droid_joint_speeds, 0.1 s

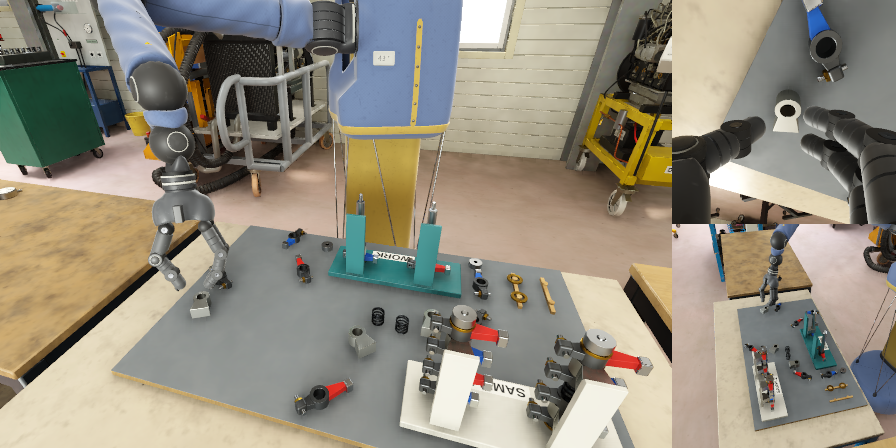R joints 113 63 -132 104 -51 -4 27, 792 -496 80, 31 6 -95, -20 98 -1, 36, tips 0 -30 176, 15 28 178, -15 28 178. Torso joints 689. Base. Camera 1342 -215 525, -86 0 -51, 1 100 -1

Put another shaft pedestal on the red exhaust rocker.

[-0.49, 0.06, 0.47, -0.08, -0.09, -0.18, -0.03, 0.77, 0.000, 0.000, 0.000, 0.000, 0.000, 0.000, 0.000, 0.000, 0.000, -0.001, 0.000, 0.000, 0.00]
